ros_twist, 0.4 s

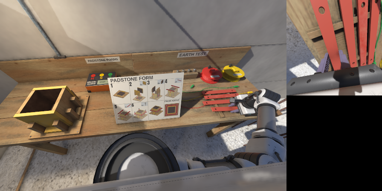R 520 -641 41, 26 -12 -96, 96 -7 27, 30. Base. Camera 244 -9 647, 60 -7 -80, -11 -99 0

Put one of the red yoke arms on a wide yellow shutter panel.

twist: {linear: {x: 0.026, y: 0.114, z: 0.242}, angular: {x: 0.00, y: 0.00, z: 0.00}}
gripper: {position: 0.001}
cmd_vel: {linear: {x: 0.000, y: 0.000}, angular: {z: 0.000}}
